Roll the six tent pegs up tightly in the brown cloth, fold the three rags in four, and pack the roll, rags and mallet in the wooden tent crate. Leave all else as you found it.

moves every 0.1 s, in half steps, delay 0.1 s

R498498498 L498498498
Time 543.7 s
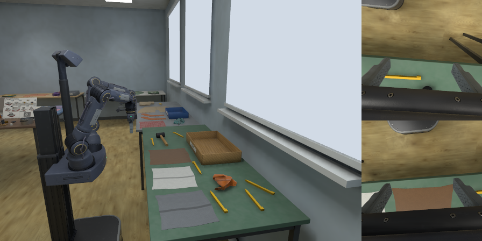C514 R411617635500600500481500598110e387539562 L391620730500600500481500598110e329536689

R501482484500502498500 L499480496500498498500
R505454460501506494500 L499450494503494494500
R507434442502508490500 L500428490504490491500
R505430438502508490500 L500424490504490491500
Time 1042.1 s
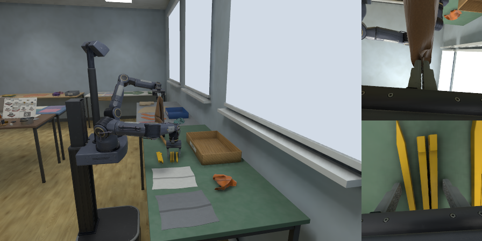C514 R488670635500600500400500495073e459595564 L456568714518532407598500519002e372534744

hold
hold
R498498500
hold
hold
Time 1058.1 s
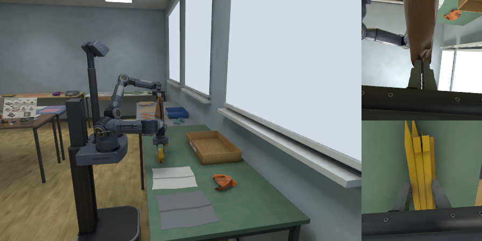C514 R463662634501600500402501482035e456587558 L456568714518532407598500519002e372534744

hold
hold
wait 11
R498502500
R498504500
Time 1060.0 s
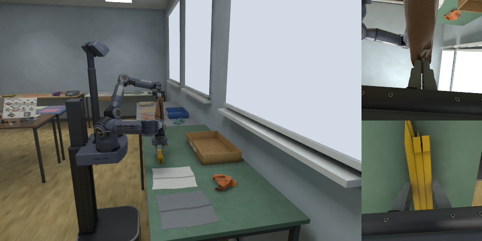C514 R461664634501600500402501481035e456588558 L456568714518532407598500519002e372534744

R498506500500500500500
R498504500
R498504498
R498504498
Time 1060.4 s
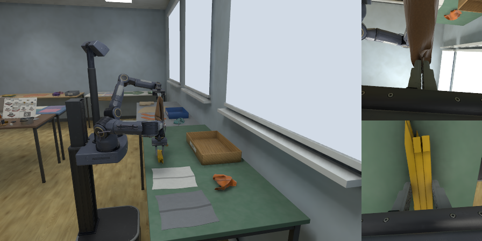C514 R461665634500600500402500481035e456589558 L456568714518532407598500519002e372534744

R498506500
R498498500
hold
hold
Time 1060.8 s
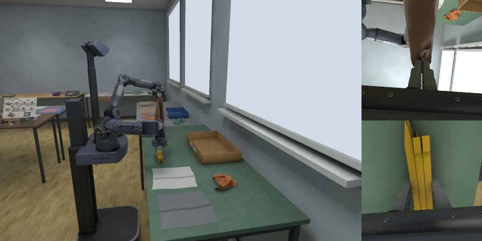C514 R461666634500600499402500481035e456589559 L456568714518532407598500519002e372534744

hold
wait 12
R498500498
R498502498500500500510
R498502500500500500504
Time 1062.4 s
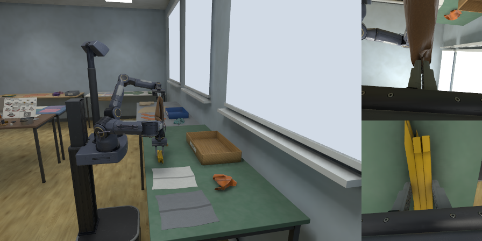C514 R461666634500600500402500481035e456589558 L456568714518532407598500519002e372534744

hold
hold
hold
hold
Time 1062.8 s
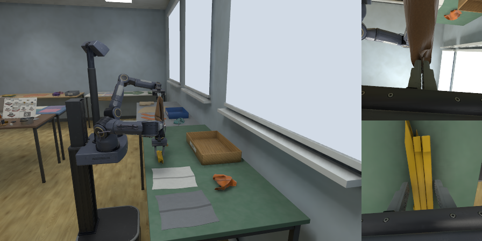C514 R461666634500600499402500481040e456589558 L456568714518532407598500519002e372534744

R498498498
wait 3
R498498500500500500504
hold
R500500498500500500507
R500500498
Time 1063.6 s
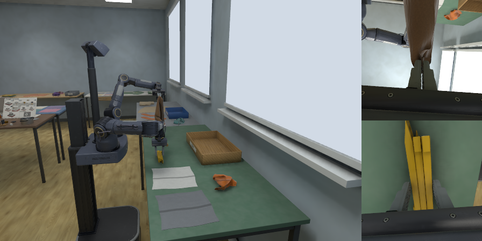C514 R461666634500600500402500481043e456589558 L456568714518532407598500519002e372534744

hold
hold
R498484500
R496472499
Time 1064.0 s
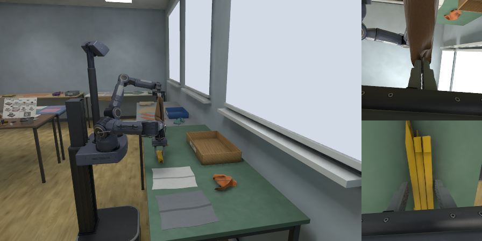C514 R461666634500600500402500481046e456589558 L456568714518532407598500519002e372534744

R496466497500500500503
R498466498
R498464500e497486495
R498466500
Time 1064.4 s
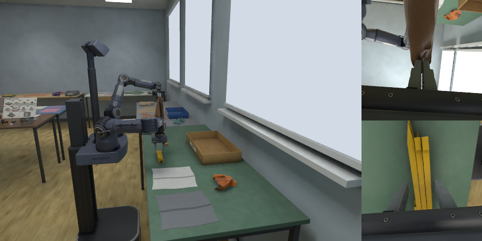C514 R461659634500600500402500481049e455585558 L456568714518532407598500519002e372534744

R498468498
R498466498
R498466500
R498470500
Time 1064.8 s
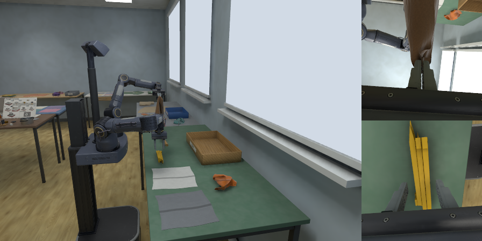C514 R461651634500600499402500481049e454581557 L456568714518532407598500519002e372533744

R498480498
hold
hold
hold
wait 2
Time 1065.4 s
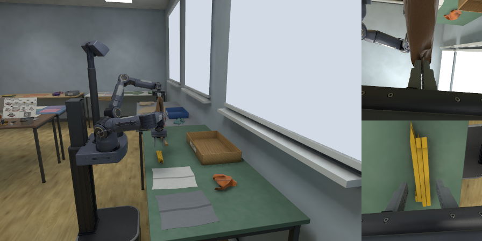C514 R461648634500600499402500481049e454579557 L456568714518532407598500519002e372533744

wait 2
R500492510514498501500e495516481
R500482522526498503503e491524470
R499476526530500505500e490526468
R499476526530500505504
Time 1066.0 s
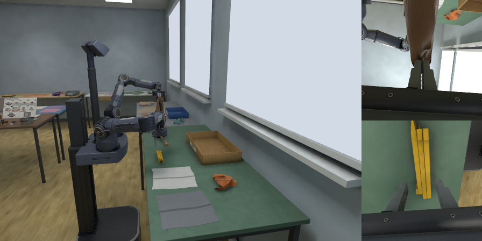C514 R461646637498599511402500480049e453581554 L456568714518532407598500519002e372533744

R501476527530500505500
R499476526530500505500
R499476526530500505500
R499476526530500505503
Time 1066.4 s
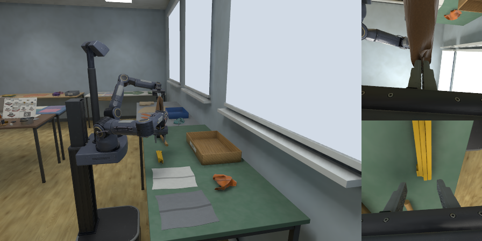C514 R462641643494595532402501480053e451586548 L456568714518532407598500519002e372534744

R501480527531500506500e491548480
R501484529530500505500
R503486529530500505500
R503486529530500505500
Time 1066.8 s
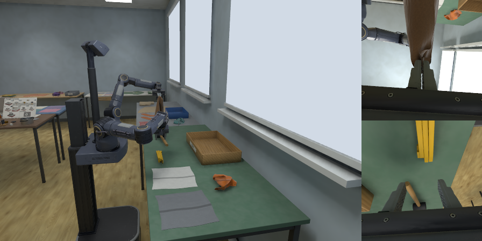C514 R462637649490585552402501480056e449595544 L456568714518532407598500519002e372533744

R503486529530500505500
R503486529530500505503
R503484529530500505500e492560499
R501484527530500505500e490564500
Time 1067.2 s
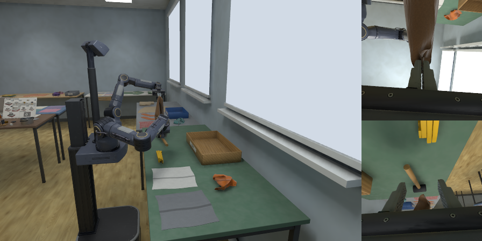C514 R463634656487571569402501480056e447605542 L456568714518532407598500519002e372533744

R501484527529500507500
R503484529529500507500
R503484527530500505500
R502484525528500505500
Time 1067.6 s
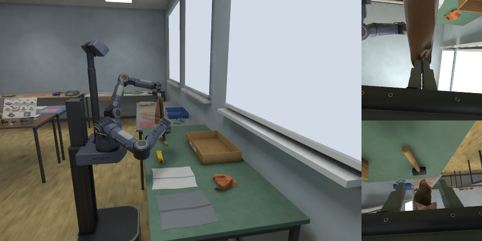C514 R464631662484554582402500480059e445617543 L456568714518532407598500519002e372533744

R501490514518502503500
hold
hold
hold
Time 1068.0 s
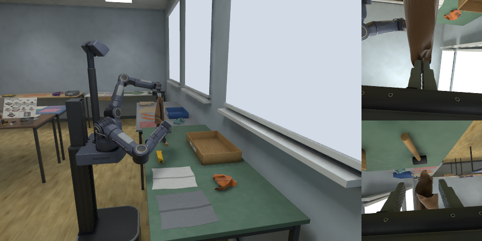C514 R465630665483545588402501481059e443624544 L456568714518532407598500519002e372533744

R498488520500498500495
R501476541500498500490e528486534
R503470551e533482543
R503470549500500500484e531480542
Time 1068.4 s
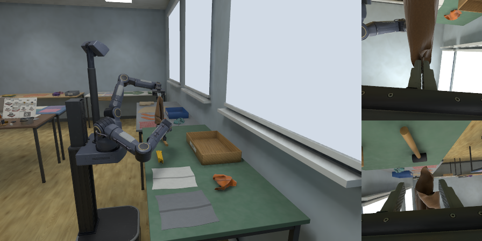C514 R465627670482545588402500480057e447623548 L456568714518532407598500519002e372534744

R502470547e529478542
R502470547500500500494
R504470547
R504470547500500500495
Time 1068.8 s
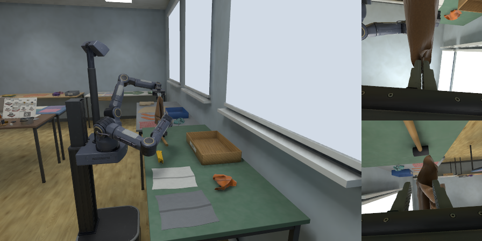C514 R466621681482545587402500480037e453618557 L456568714518532407598500519002e372533744

R501470549
R502472547500500500494
R504472547e518480548
R502472543e514484545
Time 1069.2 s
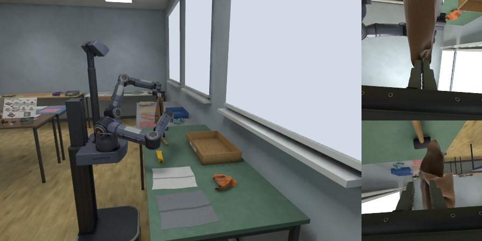C514 R467615691482545587402500479026e458611567 L456568714518532407598500519002e372533744

R501480527e509490530
R499492508
hold
hold
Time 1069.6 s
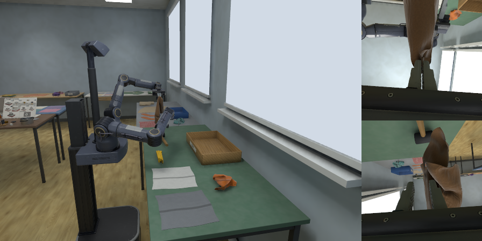C514 R467612697482545587402500480026e460609573 L456568714518532407598500519002e372534744

hold
R497500508
R495500515
R494500519
R495500517
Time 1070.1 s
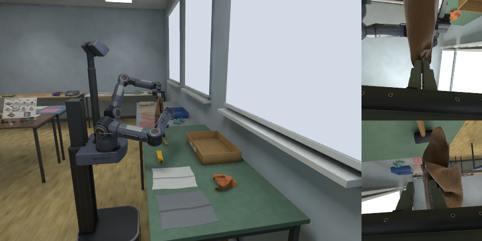C514 R467612698482545587402500480026e460609574 L456568714518532407598500519002e372534744

R495502517
R495502517500502500500
R495500517
R495500517500500500496
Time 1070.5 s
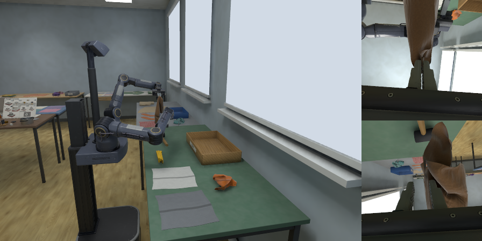C514 R467613703482545587402500480026e461608578 L456568714518532407598500519002e372534744

R496506511
R497512504500500500494
R498516498e498518502
R499518496
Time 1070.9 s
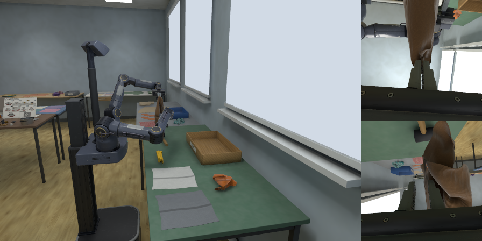C514 R466614706482546587402500480020e461608580 L456568714518532407598500519002e372534744

R501518496
R501518496500500500496
R499518496
R499518496
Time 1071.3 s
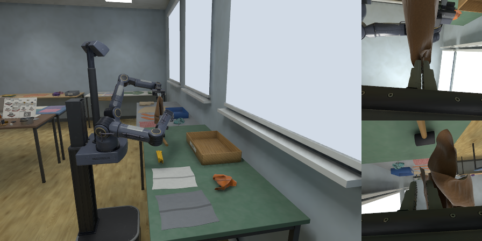C514 R466618705482546587402500480016e461611580 L456568714518532407598500519002e372534744

R499510496
hold
hold
hold
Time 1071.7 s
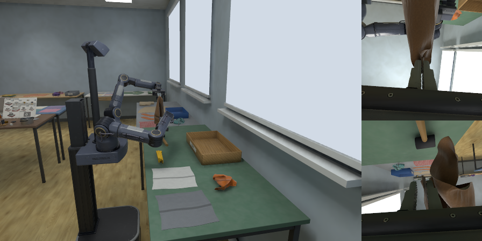C514 R467621705482546587402500480016e460612579 L456568714518532407598500519002e372534744

hold
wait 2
R498500498500500498493
hold
R498498498
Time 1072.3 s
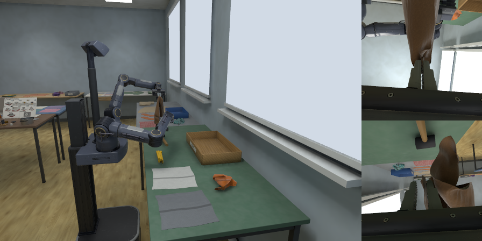C514 R466621705483546587402500480016e460612579 L456568714518532407598500519002e372534744

hold
R498498500500500500497
hold
R498498498502500500497
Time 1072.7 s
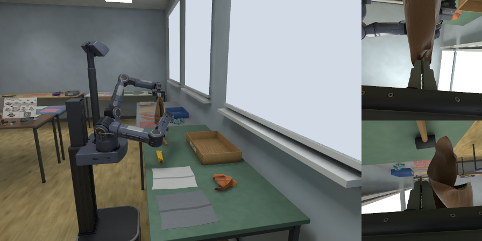C514 R467621705483546587402500480002e460612579 L456568714518532407598500519002e372534744

hold
R496498497500500500500
hold
hold
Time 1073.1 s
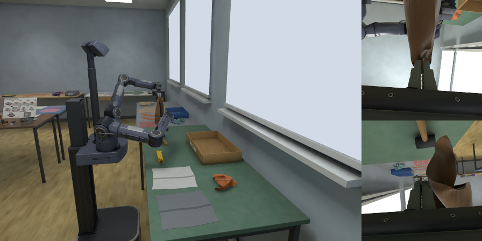C514 R466621705483545587402500480002e460613579 L456568714518532407598500519002e372534744

hold
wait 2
R503496482490500498500 L500500500508500501500
R508492467480500496500 L501502504516500503500
R509488461474500495500e505448493 L501502504520500504500
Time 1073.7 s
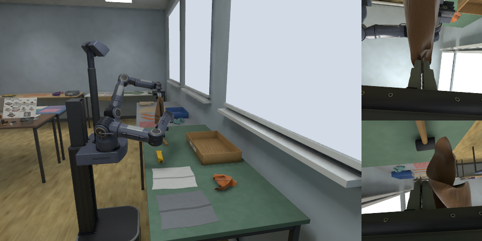C514 R467621703483550585402500480002e461611579 L456568714518536408598501519002e372533744

R509488461474500495500 L501502506522500504500
R510488459474500495500 L501506508522500504500
R510486459474500495500 L502508509522500504500
R510484459474500495500 L502510509522500504500
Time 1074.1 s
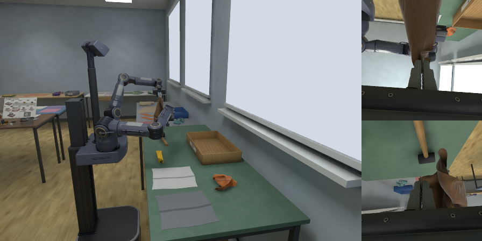C514 R469619695485565574402500480002e461599577 L457570716517550415598500519002e373532741

R508482457475500493500 L502510511522500504500
R508480457475500493500e496454499 L502514511522500504500
R508476459474500495500e495458503 L502516509522500504500
R508472459474500495500 L502518509522500504500
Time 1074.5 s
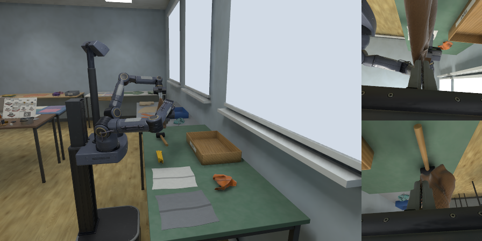C514 R472615686488579561402500481002e461588576 L458573719515563424598500520002e374531740

R505472460474500495500 L502520509520500504500
R505470460474500495500 L505522507522500504500
R505470462474500495500 L505524505522500504500
R506470465475500493500 L506524503522500504500
